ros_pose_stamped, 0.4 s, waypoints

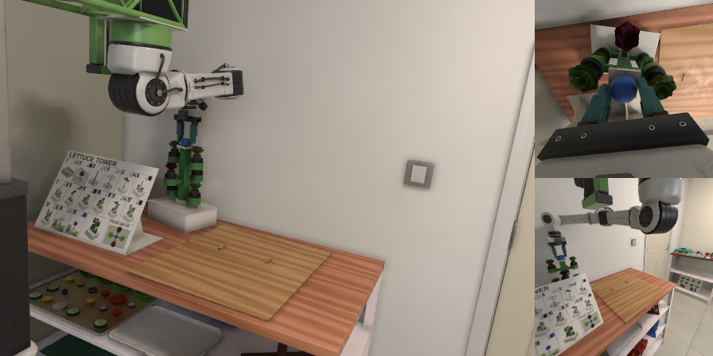R 883 256 338, 0 0 -100, 7 -100 0, 46. Base. Camera -458 -707 570, 89 40 -21, 43 -90 10
pose: {position: {x: 0.8831, y: 0.2556, z: 0.3376}, orientation: {x: 0.999, y: 0.034, z: -0.002, w: 0.000}}
gripper: {position: 0.0457}
base: {forward: 0.0000, left: 0.0000, turn_left: 0.000}

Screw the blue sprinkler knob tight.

pose: {position: {x: 0.8832, y: 0.2549, z: 0.3373}, orientation: {x: 0.885, y: 0.465, z: -0.001, w: -0.002}}
base: {forward: 0.0001, left: 0.0000, turn_left: 0.000}
